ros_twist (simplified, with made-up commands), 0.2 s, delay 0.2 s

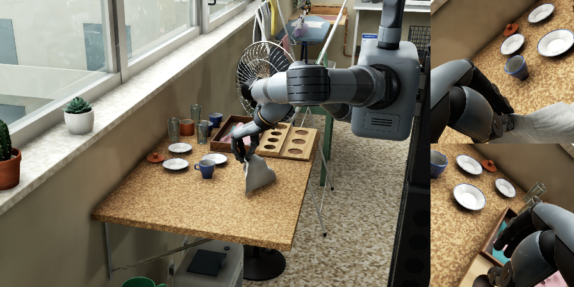R 428 -129 122, -1 3 -100, 100 7 0, 23, tips 17 27 123, 25 67 125, 6 67 125, -14 67 121. L 441 152 118, 1 -3 -100, -100 4 -1, 0, tips 17 -37 123, 24 -51 125, 6 -52 125, -13 -47 121. Base. Camera 91 1618 794, 27 -88 -39, -96 -29 0

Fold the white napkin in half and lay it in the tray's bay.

right_twist: {linear: {x: -0.014, y: 0.042, z: -0.007}, angular: {x: 0.00, y: 0.00, z: 0.00}}
right_gripper: {position: 0.024}
right_thumb: {thumb_x: 0.000, thumb_y: 0.000, thumb_z: 0.000}
right_index: {index_x: 0.000, index_y: 0.000, index_z: 0.000}
right_middle: {middle_x: 0.000, middle_y: 0.000, middle_z: 0.000}
right_ring: {ring_x: 0.000, ring_y: 0.000, ring_z: 0.000}
left_twist: {linear: {x: 0.020, y: 0.057, z: -0.051}, angular: {x: 0.00, y: 0.00, z: 0.00}}
left_gripper: {position: 0.000}
left_thumb: {thumb_x: 0.000, thumb_y: 0.000, thumb_z: 0.000}
left_index: {index_x: 0.000, index_y: 0.000, index_z: 0.000}
left_middle: {middle_x: 0.000, middle_y: 0.000, middle_z: 0.000}
left_ring: {ring_x: 0.000, ring_y: 0.000, ring_z: 0.000}
cmd_vel: {linear: {x: 0.000, y: 0.000}, angular: {z: 0.00}}
